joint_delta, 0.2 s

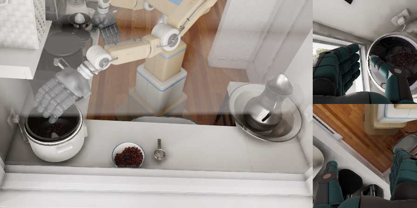R joints -10 -4 124 -5 -115 -96, 305 -242 42, 0 0 -100, 0 100 0, 156, tips 0 -96 181, 43 93 184, 14 93 184, -14 93 184, -43 93 184. L joints 56 12 47 10 -44 31, 898 214 267, 84 -5 -55, -52 -40 -76, 30, tips 0 30 180, 43 -26 184, 14 -26 184, -14 -26 184, -43 -26 184. Torso joints 734. Camera 1168 919 1166, -51 -40 -76, -72 69 12

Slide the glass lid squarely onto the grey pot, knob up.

R500500500500500500500 L501499492497507498503t500504501i500500500m500500500r500500500l500501500
